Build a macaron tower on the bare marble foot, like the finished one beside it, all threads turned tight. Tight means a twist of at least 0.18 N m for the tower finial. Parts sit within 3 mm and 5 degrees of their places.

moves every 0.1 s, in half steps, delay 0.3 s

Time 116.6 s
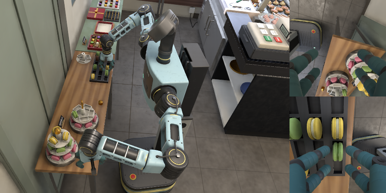C546 R468786580500600500600500500025t519480631i519521631m481520631r481480631e527695614 L473743381494598520404500472063t519540631i519460631m481460631r481540631e551700360

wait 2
R502520498
R502540498500502498500
R502552498
R502548500
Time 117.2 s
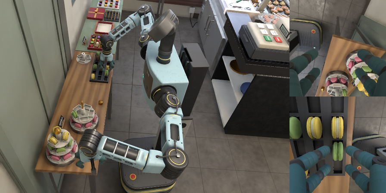C546 R468786580500600500600500500025t519480631i519521631m481520631r481480631e527696614 L473743381494598520404500472063t519540631i519460631m481460631r481540631e551700360

R502532500
hold
hold
hold
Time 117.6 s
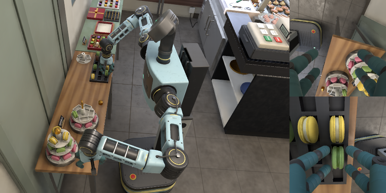C546 R468794580501600500600499499025t519480631i519521631m481520631r481480631e523699614 L473743381494598520404500472063t519540631i519460631m481460631r481540631e551700360

hold
Rt500506500i500495500m500495500r500506500
R500496500
Ri500495500m500495500
R502494500t500501500i500499500m500499500r500502500
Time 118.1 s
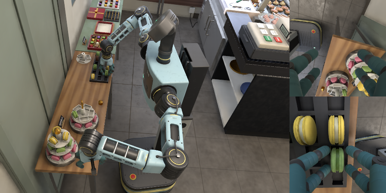C546 R468795580501600500600499499023t519481631i519520631m481520631r481480631e523699613 L473743381494598520404500472063t519540631i519460631m481460631r481540631e551700360

R502494500t500503499i500495498m500495498r500505498
R502488500
R502476500
R500460496
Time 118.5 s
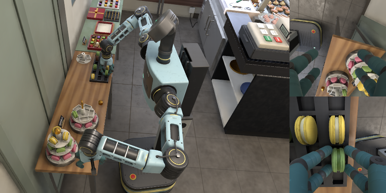C546 R468794580501600500600499499018t519484632i519518632m481518632r481483632e523699614 L473743381494598520404500472063t519540631i519460631m481460631r481540631e551700360

R495442484
R487432467500502500500
R471430432500506500500
R458436402500512500500
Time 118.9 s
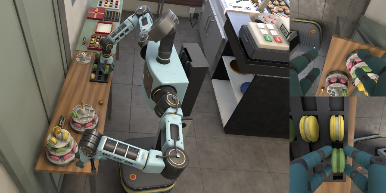C546 R468789579500600500600500499017t519484632i519517631m481517631r481484631e525697614 L473743381494598520404500472063t519540631i519460631m481460631r481540631e551700360

R446444375500520500500
R439450363500528500500
R437454355500532502500e371572454
R438456351498534502500
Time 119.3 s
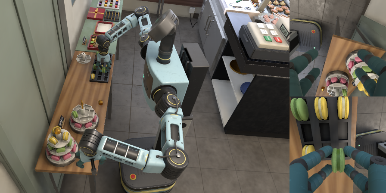C546 R462778566501600500600500493017t519484632i519517631m481517631r481484631e518702613 L473743381494598520404500472063t519540631i519460631m481460631r481540631e551700360

R438458351500534502500
R438460351500536502500
R438462349500536502500
R438464349498536502500
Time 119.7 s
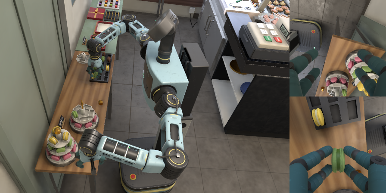C546 R451771542500600500597500475017t519484632i519517631m481517631r481484631e496713604 L473743381494598520404500472063t519540631i519460631m481460631r481540631e551700360

R440468347498536502500
R442476347498534502500
R448486343500532502500
R456496346500526502500
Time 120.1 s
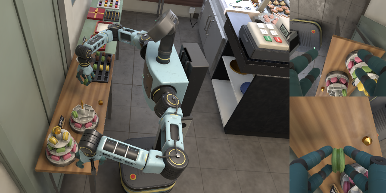C546 R440765518500600500590500456017t519484632i519517631m481517631r481484631e477719584 L473743381494598520404500472063t519540631i519460631m481460631r481540631e551700360

R475506360500518502500
R497512381498510502500
R521516411
R535516437
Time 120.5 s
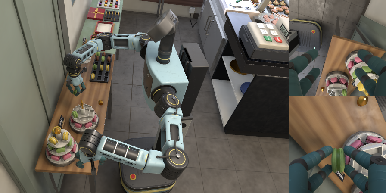C546 R433764493501600501582500442017t519484632i519517631m481517631r481484631e466720560 L473743381494598520404500472063t519540631i519460631m481460631r481540631e552700360

R533514464
hold
hold
hold
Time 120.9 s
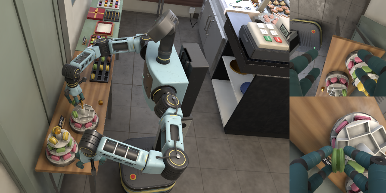C546 R436766480500600501581500441017t519484632i519517631m481517631r481484631e465721550 L473743381494598520404500472063t519540631i519460631m481460631r481540631e552700360

hold
hold
hold
R502498504
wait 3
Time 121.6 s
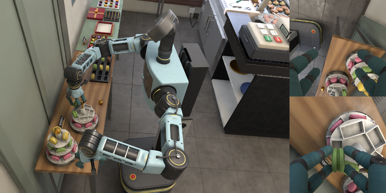C546 R437767479500600500581500441017t519484632i519517631m481517631r481484631e465722550 L473743381494598520404500472063t519540631i519460631m481460631r481540631e552700360

R502512506500502500500
R499526508500504500500
R499534508
R500534506
R502528504
R504522502
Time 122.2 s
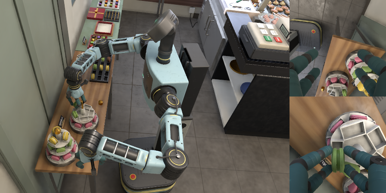C546 R437769480500600500580500440017t519484632i519517631m481517631r481484631e466723551 L473743381494598520404500472063t519540631i519460631m481460631r481540631e552700360

R502514502
R502506502
hold
hold
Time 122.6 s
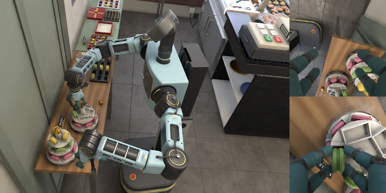C546 R437774480500600500580500439017t519484631i519517631m481517631r481484631e466725551 L473743381494598520404500472063t519540631i519460631m481460631r481540631e552700360

R502498502i500497499m500497499r500503499
R502496502t500501500i500499500m500499500r500501500
Rt500499500i500501500m500501500r500499500
R500492502t500496500i500503500m500503500r500497500
R500476504t500496500i500504500m500504500r500496500
R496460506
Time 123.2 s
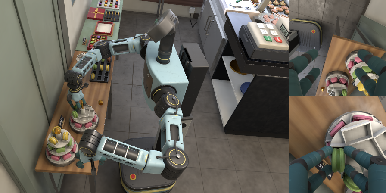C546 R437774480500600500580500439017t519484632i519518631m481518631r481483631e467725551 L473743381494598520404500472063t519540631i519460631m481460631r481540631e552700360

R485448517t500498500i500501500m500501500r500498500
R472448530i500499500m500499500
R464460549
R468474572500498500500
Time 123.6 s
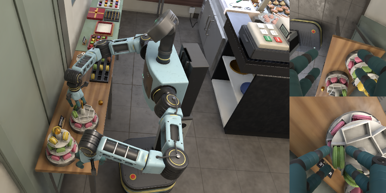C546 R437770480500600500580500439025t519480632i519521631m481521631r481480632e466723551 L473743381494598520404500472063t519540631i519460631m481460631r481540631e552700360

R482492605500492500500
R496500632500486500500
R510510653500478500500r500501500
R519514664500472500500
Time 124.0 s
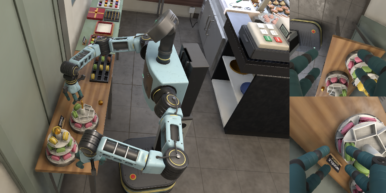C546 R431764488500600500580500440025t519479632i519520631m481520631r481479632e466720558 L473743381494598520404500472063t519540631i519460631m481460631r481540631e552700360

R525520666500468500500
R527522667500466500500
R529526665502466498500
R529528665502466498500
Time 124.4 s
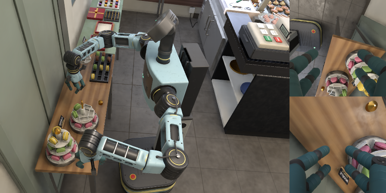C546 R432766512499600499587500450025t519479632i519520631m481520631r481480631e474720580 L473743381494598520404500472063t519540631i519460631m481460631r481540631e552700360

R529530665502466498500
R531530665500464500500
R531530665500464500500
R531530663502466500500
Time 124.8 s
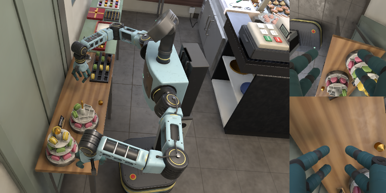C546 R436770539500600499595500467025t519479632i519520631m481520631r481480631e490716598 L473743381494598520404500472063t519540631i519460631m481460631r481540631e552700360

R531530663502468500500
R530532659502472500500
R527534645502480500500
R522536624502486500500
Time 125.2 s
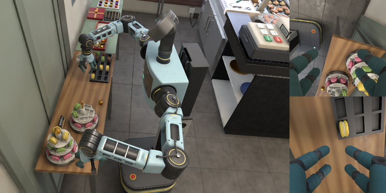C546 R441775565500600499599500486025t519479632i519520631m481520631r481480631e506709609 L473743381494598520404500472063t519540631i519460631m481460631r481540631e551700360

R517538586
R512540551
R506530525
hold
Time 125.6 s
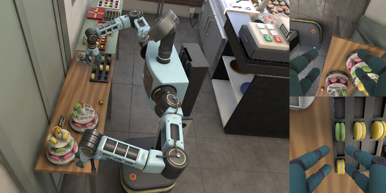C546 R445781588500600499600500498024t519479632i519520631m481520631r481480631e515704612 L473743381494598520404500472063t519540631i519460631m481460631r481540631e551700360

hold
hold
hold
hold
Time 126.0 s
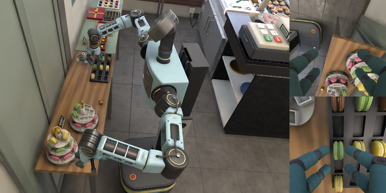C546 R445786593500600499600500499024t519479632i519520631m481520631r481480631e515704612 L473743381494598520404500472063t519540631i519460631m481460631r481540631e551700360

R502498498
R502498496
hold
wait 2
R502520498
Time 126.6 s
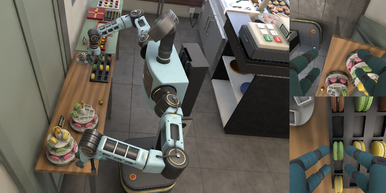C546 R446786593500600500600500499024t519479632i519520631m481520631r481480631e515704612 L473743381494598520404500472063t519540631i519460631m481460631r481540631e551700360

R504540500
R504554500
R502550502
R502532500
R502516500
